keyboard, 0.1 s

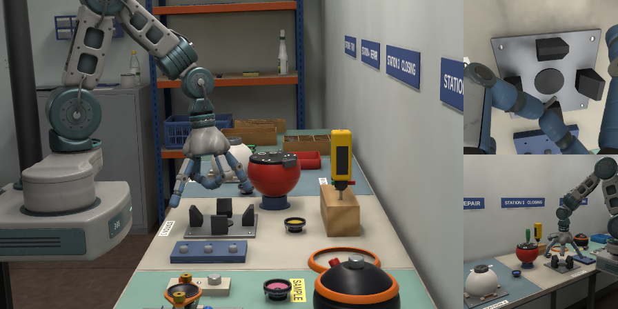R -59 392 1442, 10 99 -13, 59 -16 -79, 1, tips 0 -9 127, 102 0 153, 0 11 126, -106 0 152. Base. Camera 467, -1 20 98, 100 4 0

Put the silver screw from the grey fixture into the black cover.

> a2 r7 s1 q4 x1
